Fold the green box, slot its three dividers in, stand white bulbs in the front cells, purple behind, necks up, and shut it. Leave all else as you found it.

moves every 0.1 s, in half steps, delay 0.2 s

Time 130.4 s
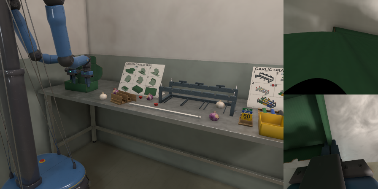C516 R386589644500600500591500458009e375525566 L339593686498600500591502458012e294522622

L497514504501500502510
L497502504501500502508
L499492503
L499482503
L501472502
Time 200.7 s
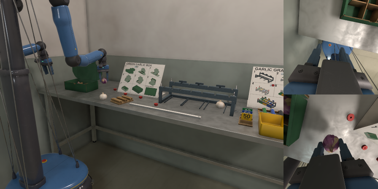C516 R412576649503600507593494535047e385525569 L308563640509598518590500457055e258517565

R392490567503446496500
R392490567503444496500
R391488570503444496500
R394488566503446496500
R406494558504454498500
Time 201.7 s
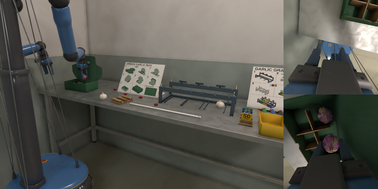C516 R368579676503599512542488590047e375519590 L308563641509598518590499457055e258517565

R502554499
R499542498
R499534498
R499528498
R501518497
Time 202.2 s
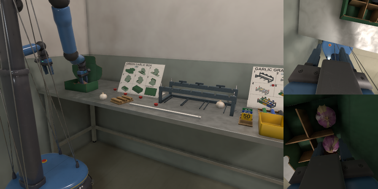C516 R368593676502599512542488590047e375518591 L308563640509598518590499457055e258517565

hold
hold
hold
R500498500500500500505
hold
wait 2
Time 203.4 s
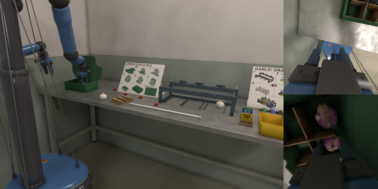C516 R368591676502599513542488590052e375518590 L308563641509598518590499457055e258517565

R506428480501512502500
R512446461502524504500
R524464433503540505500
R531478408503554507500
R535486392504562509500
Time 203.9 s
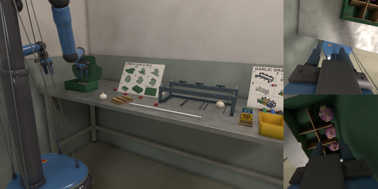C516 R370573670502599514553487584052e377522580 L308563641509598518590499457055e258517565

R539486386504566509500
R538486384503568507500
R539486386503568507503
R539488386504568509500
R539488386506568508500
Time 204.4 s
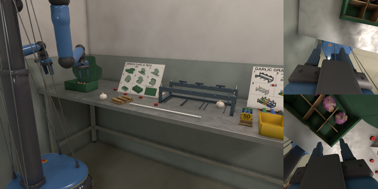C516 R380568640504599517592490539052e379527549 L309563640509598518590499457055e258517565

R539486386505568506500
R537484387503566507500
R536486394503562507500
R531488408505554506500
R518494445504532503500
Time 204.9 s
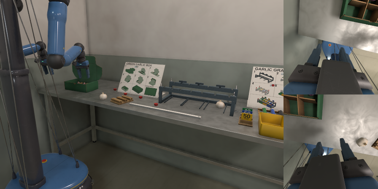C516 R391564609507598519597498476055e372520519 L309563640509598518590499457055e258517565

R505498482500510500500
hold
hold
hold
hold
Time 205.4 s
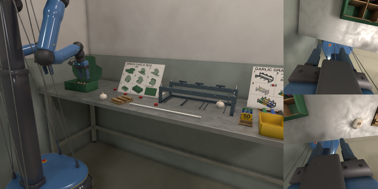C516 R394563600509598519590500457055e367517512 L308563640509598518590499457055e258517565

B500499500
B500496500
B500493500
B500489500
B501484499
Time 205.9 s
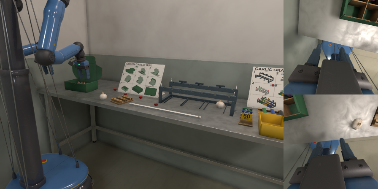C516 R395563599509598519590500457055e369517512 L309563640510598518590499457055e259517564

B501480499
B501477499
B500473499
B501470499
B501467499
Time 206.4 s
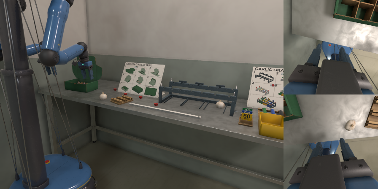C516 R404563595509598519590500457055e379517507 L319563636509598518590499457055e269517560

B501464498
B501460498
B501457498
B501454499
B501452498
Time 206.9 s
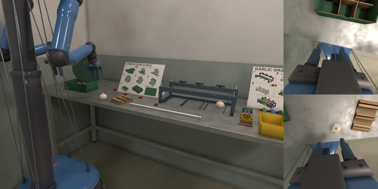C516 R425563585509598519590500456055e398517498 L340563627510598518590499456055e288517552

B502450498
B502449498
B502447498
B501445498
B501443498
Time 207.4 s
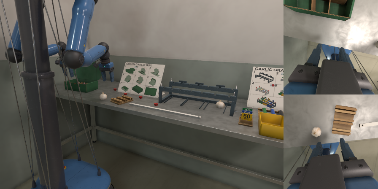C516 R448563575509598519590500456055e423517486 L363563617510598518590499456055e314517541

B502442498
B502442498
B502441498
B501441497
B501441497
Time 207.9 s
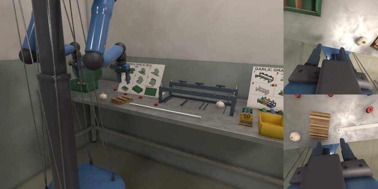C516 R477563560509598519589500455055e452517472 L393563603510598518589500455055e343517528

B502441498
B502442498
B502442498
B501443498
B502445498
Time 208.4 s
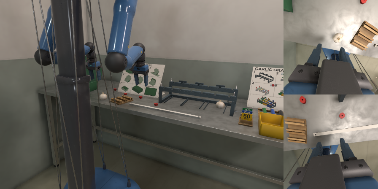C516 R507563546509598519589500454055e481517458 L423563589510598518589500454055e373517514

B502447498
B501448498
B501450498
B501453498
B502455498
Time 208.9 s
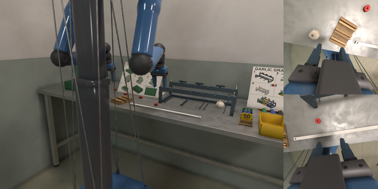C516 R535563532509598518589500454055e507517445 L451563576510598518588500453055e399517502

B501458498
B501460498
B501464499
B501467499
B501470499
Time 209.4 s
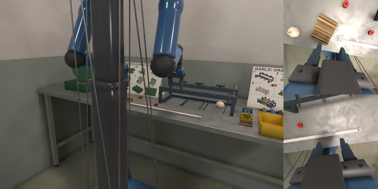C516 R556563521510598518588500453055e527517434 L473563566510598518588500453055e420517492

B501473499
B501477499
B500481499
B500485499
B500489500
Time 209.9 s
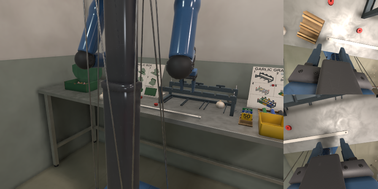C516 R570563514510598518588500453055e539517428 L487563559510598518588500452055e432517486

B500493500
B500497500
hold
hold
hold
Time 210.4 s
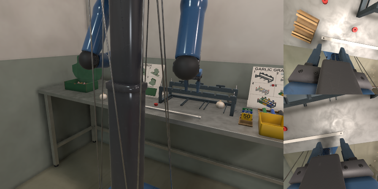C516 R573563512510598518588500452055e542517426 L490563557510598518588500452055e435517484

R500500500
hold
hold
hold
hold
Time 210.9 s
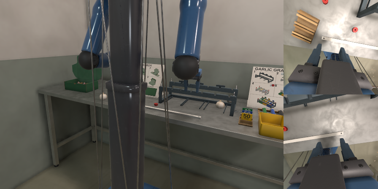C516 R573563512510598518588500452055e542517426 L490563557510598518588499452055e435517484

R528500521500496500503
R560502543497494499506
R579504557496492500500
R589504563496490500507
R594504568497490499500
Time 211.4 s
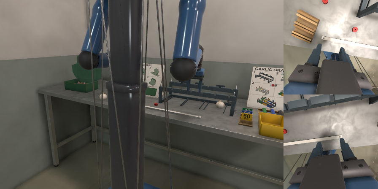C516 R584563520509598517590500456061e542522441 L490563557510598518588499452055e435517484

R594504565497490499503
R592504564497490499500
R592508564496490500500
R590522560494490501500
R586536558492490502500
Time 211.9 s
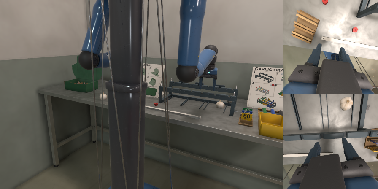C516 R607565536507599515593499464068e558527469 L490563557510598518588499452055e435517484

R581552552490490503500
R573562542489492504503
R558556532489494504500
R542544523492494502500
R520524512496496500500
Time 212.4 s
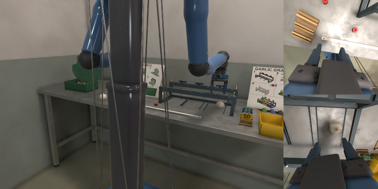C516 R630578550502600506596500473068e576521489 L490563558510598518588499452055e435517484

R505506504500500500503
R498500501500500500500
R499500498
hold
hold
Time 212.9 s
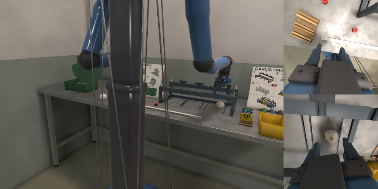C516 R634582553500600503597500475071e580520492 L490563557510598518588499452055e435517484

hold
R501522502
R504544503502500499496
R504550503
R503550501
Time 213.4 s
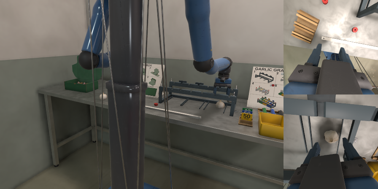C516 R634587553501600503597500475067e580519492 L490563557510598518588499452055e435517484

R503544501
R500532500
R500516500
R500504500500500500497
R500498500
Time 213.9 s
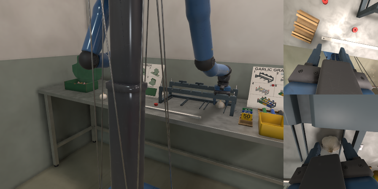C516 R635597553501600504597500475067e582518494 L490563557510598518588499452055e435517484

hold
hold
R500500500500500500497
hold
R500498500500500500497
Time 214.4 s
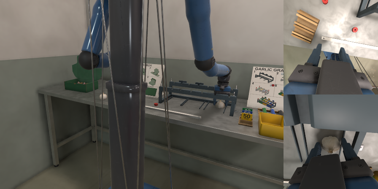C516 R635597553501600504597500475061e582518494 L490563557510598518588499452055e435517484

hold
R499500498500500500497
hold
R500500500500500500497
hold
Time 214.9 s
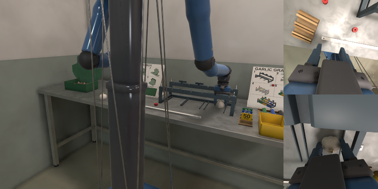C516 R635597553501600504597500475055e582518494 L490563557510598518588499452055e435517484

R500498500500500500497
hold
R500500500500500500497
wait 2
R500474500
R497446499
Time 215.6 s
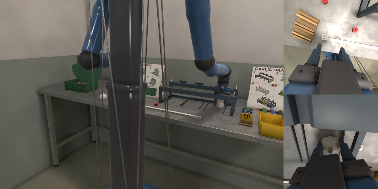C516 R635597553501600504597500475051e582518494 L490563557510598518588499452055e435517484

R495428498501498497500
R488418495501494497500
R470416491502480495500
R450420484503468489500
R433424477504456486500
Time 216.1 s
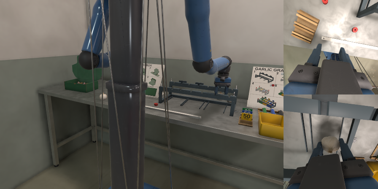C516 R631578552503600505598498482051e576521489 L490563557510598518588500452055e435517484

R421428472506450485500
R414442463506446485500
R410458451503444489500
R410478440500444491500
R411496432501446493500
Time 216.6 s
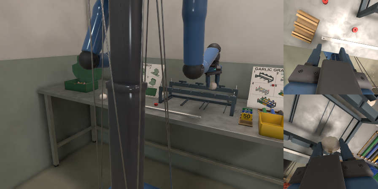C516 R610560543512598514595484528051e560526472 L490563557510598518588499452055e435517484

R412508427500446496500
R412512427498448496500
R412512427497448495500
R415512428497450495500
R426510435498456496500
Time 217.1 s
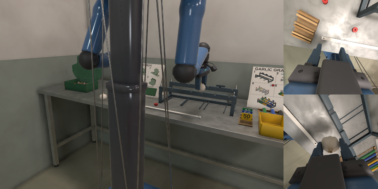C516 R584562522510598519565479573051e544523444 L490563557510598518588499452055e435517484

R439508447499464498500
R465504469500478500500
hold
hold
hold
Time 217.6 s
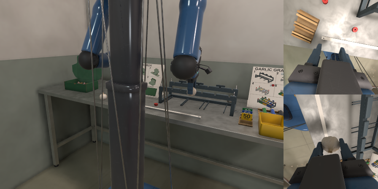C516 R573563512507598520546479586051e541516426 L490563557510598518588500452055e435517484

hold
hold
B499498498
B498492491
B496484481
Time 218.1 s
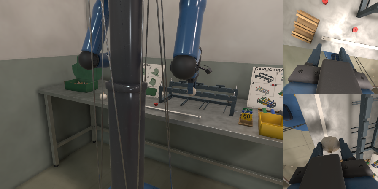C516 R573563512507598520547479586051e541516426 L491563557511598518588499452055e435517484

R503500496500500500500 B494476472
B492469464
B490464458
B488460453
B487457450
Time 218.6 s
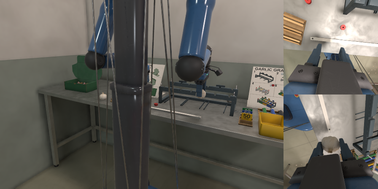C516 R587563493510598519556479580051e545516412 L510563548512598516582499442055e447517481

B487456448
B487458449
B488460452
B490464457
B492469463
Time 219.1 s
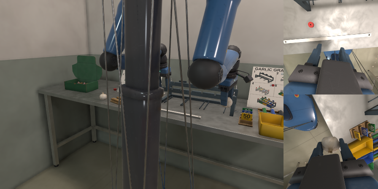C516 R606563457513598517571479568051e549516386 L541563526515598514569500428055e466517473

B493476471
B495483480
B498491489
B502496494
B508496489
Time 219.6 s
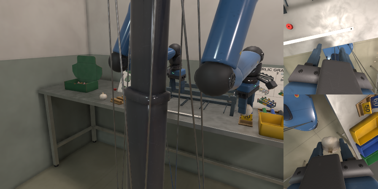C516 R612563438514598516577479560051e549516372 L554563512516598513562500421055e475517468

B516490478
B524483466
B531477456
B535473449
B538470444
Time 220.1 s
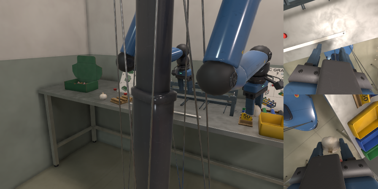C516 R623563431517598514582479552051e554516371 L573563511518598510553499415055e490517473

B539470443
B538471443
B535474447
B531477453
B526481461
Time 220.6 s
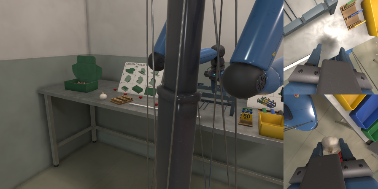C516 R648563409518598510592479534051e567516366 L616563498519598507534500406055e526517480

B519486471
B512492483
hold
hold
hold
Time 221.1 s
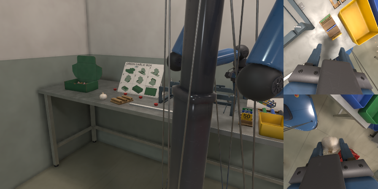C516 R657564398519598509595479525051e572516363 L634563489520598505525500403055e542517480

R498498501
hold
hold
L529504508499504502507 B500500500
L553506520499508504514
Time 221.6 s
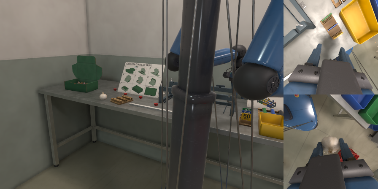C516 R657563399519598509595479525051e572516363 L633563490520598505525500403055e542517480

L576508534498510508500
L594510545499512510515
L602508554500514508500
L600504561500516508500
L585502576500514508500
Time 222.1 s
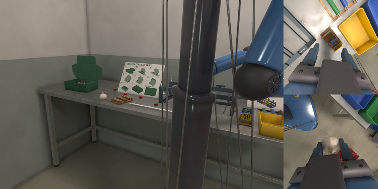C516 R656563399520598508595479525051e572516363 L653566500514599502515500401070e570526481

L567500592500512508500
L549498604500512508500
L537498611500512506500
L530500615502512507500
L528500615502512507500
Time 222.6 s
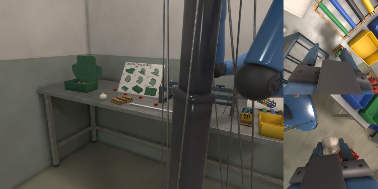C516 R656563399519598509595479525051e572516363 L672566529506600500501499400070e598525491

L528500615502512507500
L528500615502512507500
L528500615502512507500
L524504614502512507500
L507516605502512507500
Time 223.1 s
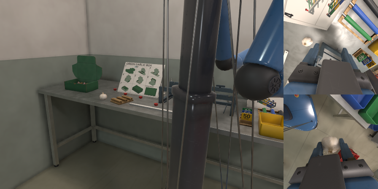C516 R656563399519598509595479525051e572516363 L679566558499600500491500400070e616516510

L486530592502512507500
L463546569502512507500
L445558550504512507500
L443558535504512507500
L453546523503508505500
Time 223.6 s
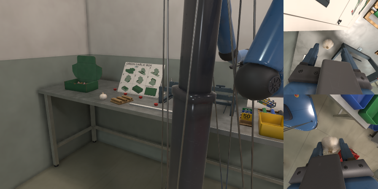C516 R656563399519598508595479525051e572516363 L673576581492600501479499402070e622508523

L474526512501504502500
L491510504
L500500500
hold
hold
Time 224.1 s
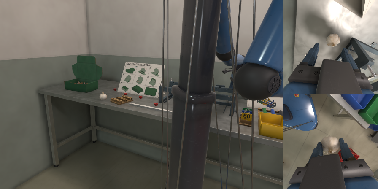C516 R656563399519598508595479525051e572516363 L667582584489599502475500403070e620508525

hold
L499522498
L499544496501500498497
L500552494
L499550496
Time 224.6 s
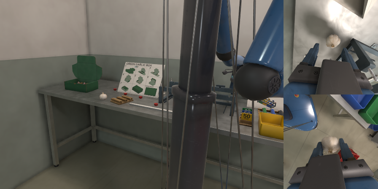C516 R656563399519598508595479525051e572516363 L667588583490599503475500403070e621508525

L499542496
L499530498500500500497
L500516500
hold
hold
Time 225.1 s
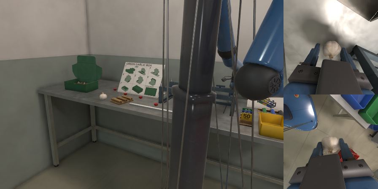C516 R656563399519598508595479525051e572516363 L666597583490599503475500403064e623504528

L500498500500500500497
hold
L500500500500500500497
hold
L500498500500500500497
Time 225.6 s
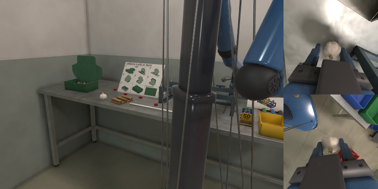C516 R656563399519598508595479525051e572516363 L666597583490599503475500403058e623504528

L500498500
L500500500500500500497
hold
L500500500500500500497
hold
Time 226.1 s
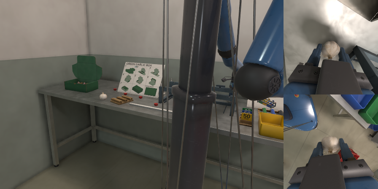C516 R656563399519598508595479525051e572516363 L667597583490599502475500403053e624504528

hold
L500472500
L500444500
L498424499500502500500
L499412498500506500500
L502398492502514499500
L506392485505522497500
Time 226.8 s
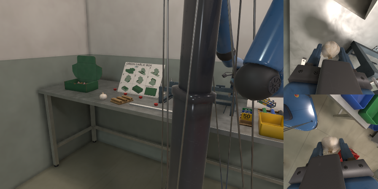C516 R656563399519598508595479525051e572516363 L667582583490599503473500404053e619510523

L499396473509526496500
L487406463514526493500
L473430447518524488500
L461452430519524484500
L458472410516524488500
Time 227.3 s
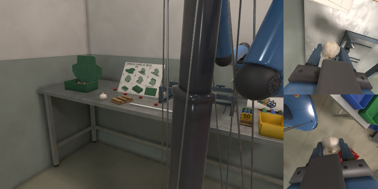C516 R656563399519598508595479525051e572516363 L666557576497599514455511411053e610518511

L461486397510526492500
L466496387505528497500
L470502385502530499500
L470504385502530501500
L470504385500528500500
